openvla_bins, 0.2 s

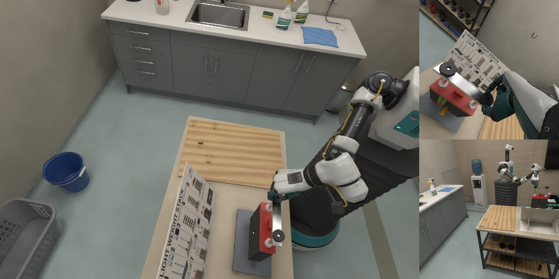R 225 193 728, -7 59 80, -99 -10 -1, 17, tips 13 24 124, 18 67 125, 7 45 63, -10 42 56, -22 41 51. Base. Camera 1048, 7 -59 -80

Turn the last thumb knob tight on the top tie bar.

128 128 128 128 128 128 6 121 111 136 127 142 134 128 128 128 128 128 128 128 128 128 128 128 128
